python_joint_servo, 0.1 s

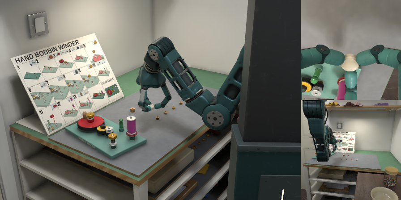R joints -70 17 124 -24 -107 -157, 252 342 95, 0 0 -100, -84 -54 0, 20, tips 0 -19 135, 15 9 136, -17 10 136. Torso joints 674. Base. Camera -954 266 664, 91 6 -40, 6 -100 -2
arm.servo_j([-1.219, 0.300, 2.171, -0.422, -1.859, -2.739])
arm.gripper.move(0.020)
arm.move_thumb(0.000, -0.019, 0.135)
arm.move_index(0.015, 0.009, 0.136)
arm.move_middle(-0.017, 0.010, 0.136)
torso.move(0.674)
base.move(0.000, 0.000, 0.000)

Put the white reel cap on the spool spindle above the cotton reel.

arm.servo_j([-1.327, 0.366, 2.145, -0.419, -1.892, -2.765])
arm.gripper.move(0.005)
arm.move_thumb(0.000, -0.014, 0.133)
arm.move_index(0.007, 0.004, 0.130)
arm.move_middle(-0.009, 0.005, 0.131)
